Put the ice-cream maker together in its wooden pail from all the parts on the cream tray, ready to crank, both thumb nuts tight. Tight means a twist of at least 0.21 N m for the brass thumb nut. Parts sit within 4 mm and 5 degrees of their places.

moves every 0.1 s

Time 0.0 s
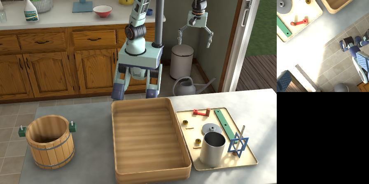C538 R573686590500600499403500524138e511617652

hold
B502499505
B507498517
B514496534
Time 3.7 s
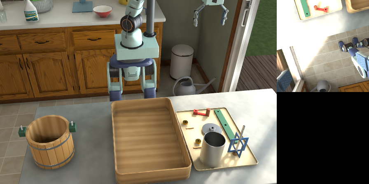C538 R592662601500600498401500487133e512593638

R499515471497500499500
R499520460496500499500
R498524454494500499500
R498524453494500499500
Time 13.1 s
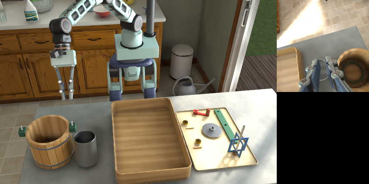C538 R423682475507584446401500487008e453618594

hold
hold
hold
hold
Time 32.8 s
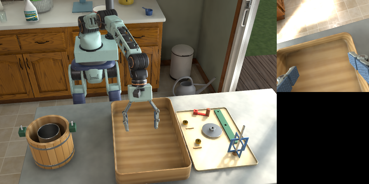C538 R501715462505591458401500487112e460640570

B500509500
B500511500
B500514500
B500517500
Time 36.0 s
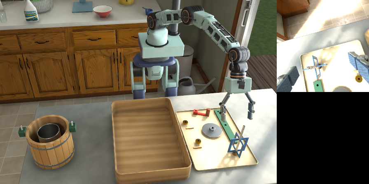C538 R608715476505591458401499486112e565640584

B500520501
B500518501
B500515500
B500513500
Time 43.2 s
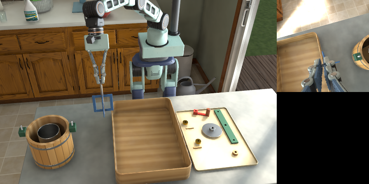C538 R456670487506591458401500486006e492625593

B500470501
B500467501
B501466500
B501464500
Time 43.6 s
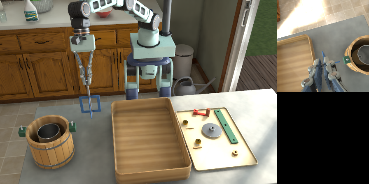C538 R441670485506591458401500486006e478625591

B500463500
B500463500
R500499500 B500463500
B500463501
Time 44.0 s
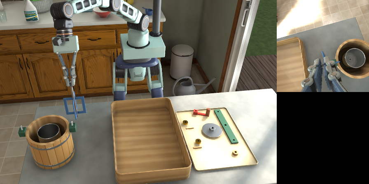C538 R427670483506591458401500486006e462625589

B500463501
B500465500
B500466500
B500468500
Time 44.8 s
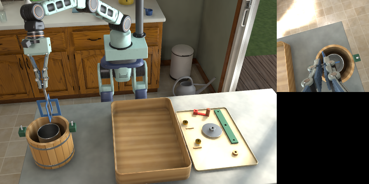C538 R399670479506591458401500486006e434626585

B500483500
B500487500
B500491500
B500495500
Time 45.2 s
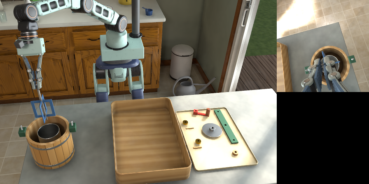C538 R393670478506591458401500486006e428626584

hold
hold
R500505500
R499513500
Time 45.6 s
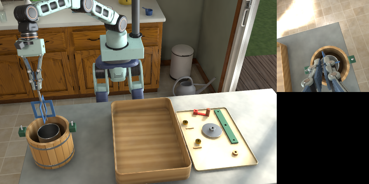C538 R393672478506591458401500486006e428625584

R499524501
R499531501500501501500
R499532501
R500527501
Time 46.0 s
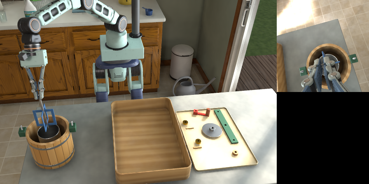C538 R393685478505591458401499487006e428623586

R500519501
R500511500
hold
R500501500
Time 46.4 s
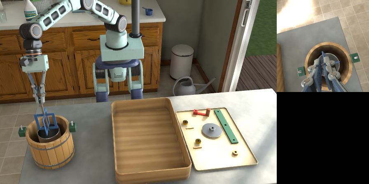C538 R393690478505591458401499487006e428623586

hold
hold
R499507501
R499517501
R499530501
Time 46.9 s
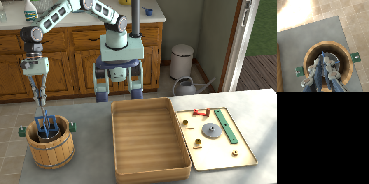C538 R393695478505591458401499487006e427623586

R500540500
R500544500
R500543501
R500533501
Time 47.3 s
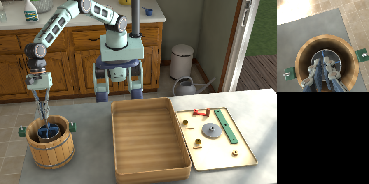C538 R393714478505591458401499487006e425626584

R500522500
R501515500
R500511500
R500508501
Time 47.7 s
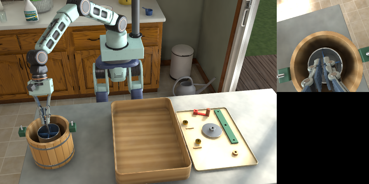C538 R393720478505591458401499486006e424629583

R500507501
hold
hold
hold
hold
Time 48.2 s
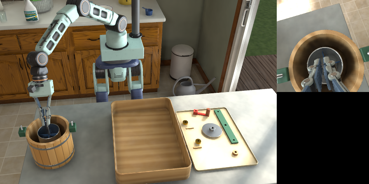C538 R393722478505591458401499487006e424630583

R500500500500500500540
hold
hold
hold
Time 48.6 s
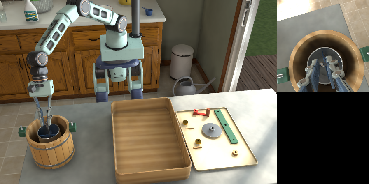C538 R393722478505591458401499487024e424630583

hold
hold
hold
hold
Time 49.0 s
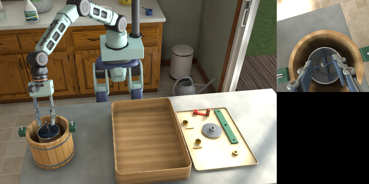C538 R393722478505591458401499487046e424630583

hold
hold
R500491500
R502482501
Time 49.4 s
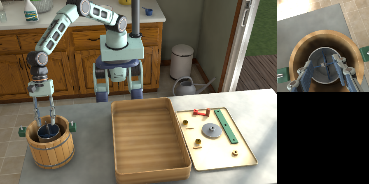C538 R393721478505591458401499487046e424629583

R512475503
R525476505501499500500
R538484507
R546495509501499501500
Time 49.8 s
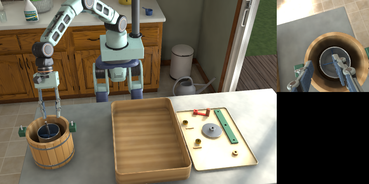C538 R403711480505591458401499486046e430621587

R551501510501499501500
R553504511502498500500
R554505511
R553506511502499500500
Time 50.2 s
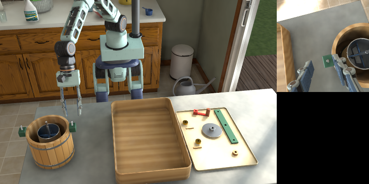C538 R426713484505591460401499484046e442612590

R554507511502499500500
R554509511502498500500
R554510511
R552511511502499500500
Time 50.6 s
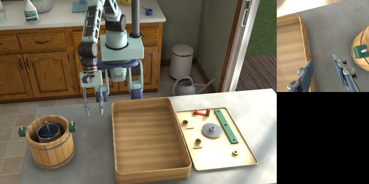C538 R450716489506592462402499482046e453608592

R552512511502499501500
R552513510502498500500
R553513511
R552513510501499500500
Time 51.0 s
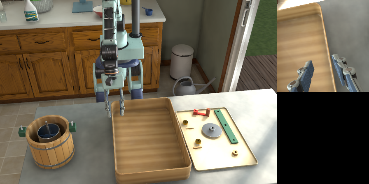C538 R473722493506593464402499480046e464608591

R554513511502498501500
R553513510
R552512510501499500500
R553512511501499500500
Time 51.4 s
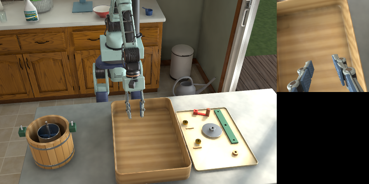C538 R497728498506594466402498478046e478610591

R553513511501499500500
R552513511501498500500
R552513511502498500500
R553512510
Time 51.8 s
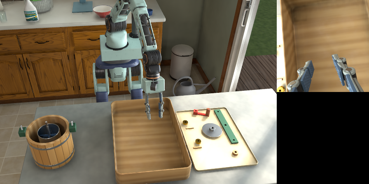C538 R520733502506595469403499476046e491615590

R554513511501499500500
R553513511501498500500
R552512510501498500500
R553513510
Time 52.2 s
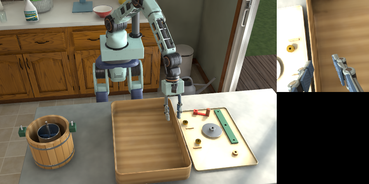C538 R544739506507595471403499474046e504622590

R553513511501499500500
R553514511501498500500
R551516510501498499500
R550519510501499499500
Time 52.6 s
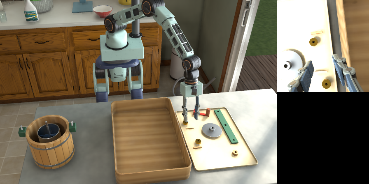C538 R567745511507596472404499472046e517634591

R550521510501499500500
R549523510501498500500
R543521509501498499500
R536517507
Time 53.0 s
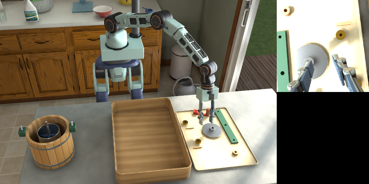C538 R588755515507597475405499470046e528651591

R526512505500499499500
R516508503
R507503501
hold
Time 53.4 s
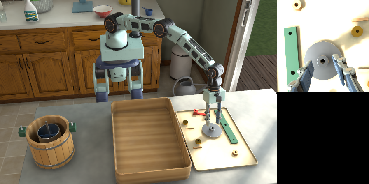C538 R596758516507597475405499470046e531661591

hold
R501506499
R501513498
R501517498
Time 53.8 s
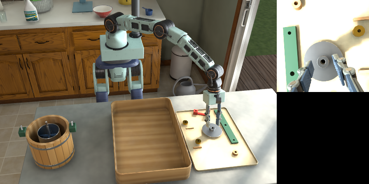C538 R596761516508596475405500469046e531663591

R501517499
R500513499500500499500
R500509500
R500503500
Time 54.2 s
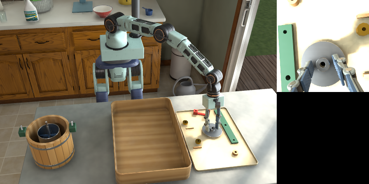C538 R597767516508596475405500469046e532668590

R500501500
hold
hold
R500501500500500500460
R500501500500500500460
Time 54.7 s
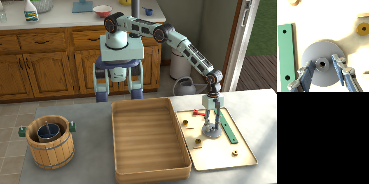C538 R596767516508596475405500469041e532668590

R500501500500500500460
R500501500500500500464
hold
hold
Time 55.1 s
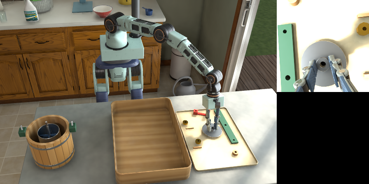C538 R597767516508596475405500469029e532668590

R499496500
R499488500
R493476498
R482467496
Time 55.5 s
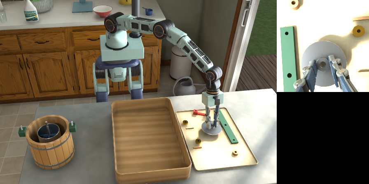C538 R595762515508596475405500469028e531662590

R470463493500501500500
R461465492
R456469492501501501500
R453472491501502501500
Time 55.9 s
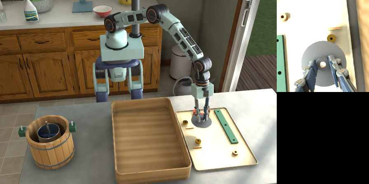C538 R576746512508596475404501471028e522641590

R452475490
R450478490500501500500
R449482490500502500500
R448485490
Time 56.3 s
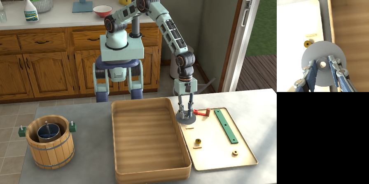C538 R554737508508596474404501473028e509627590

R447487489501501501500
R447487489501501501500
R447487489500502501500
R447487490
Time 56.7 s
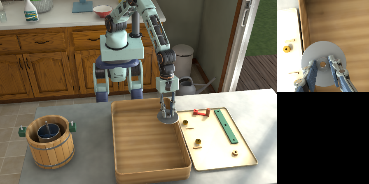C538 R531731503507596474403500475028e497618589

R447487490500501500500
R447487489500502500500
R448487489
R448487490
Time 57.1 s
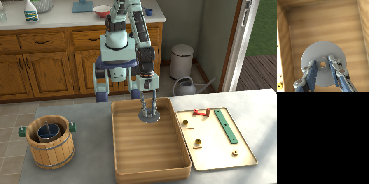C538 R507726499507596474403500477028e484613589

R446487490501501501500
R447487489500502501500
R448488489500502500500
R448487490500502500500
